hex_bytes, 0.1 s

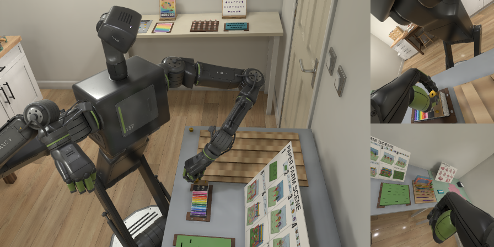R -295 648 566, 0 100 0, 69 0 -72, 0, tips 21 44 80, 18 46 124, 6 44 74, -10 40 66, -22 38 60. L -32 999 893, 1 100 0, 99 -1 11, 10, tips 17 -32 124, 23 -55 125, 5 -61 125, -10 -41 58, -21 -40 52. Base. Camera 1069, -5 63 78, 100 7 0

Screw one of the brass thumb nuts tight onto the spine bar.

7FE805802800800800FFF8008008008008008008008008008008008008008008007F780B7FB800800AADFFF8017F37FA80280C7F98008008007FA7F67F4800800800800800800
